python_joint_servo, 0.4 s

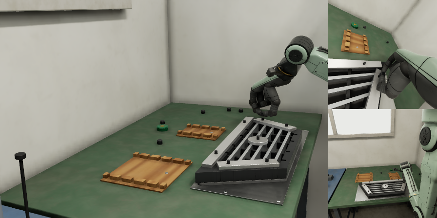R joints 5 -10 130 -23 -90 34, 461 -96 61, 0 0 -100, 71 -71 0, 4, tips 22 39 128, 24 71 130, 8 54 76, -13 52 67. Torso joints 726. Base. Camera 387 1175 417, 31 -92 -25, -95 -31 -4
arm.servo_j([0.081, -0.177, 2.269, -0.402, -1.570, 0.596])
arm.gripper.move(0.004)
arm.move_thumb(0.022, 0.039, 0.128)
arm.move_index(0.024, 0.071, 0.130)
arm.move_middle(0.008, 0.054, 0.076)
arm.move_ring(-0.013, 0.052, 0.067)
torso.move(0.726)
base.move(0.000, 0.000, 0.000)

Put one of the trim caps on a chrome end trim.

arm.servo_j([0.081, -0.184, 2.252, -0.402, -1.546, 0.606])
arm.gripper.move(0.000)
arm.move_thumb(0.023, 0.047, 0.125)
arm.move_index(0.026, 0.063, 0.127)
arm.move_middle(0.008, 0.055, 0.076)
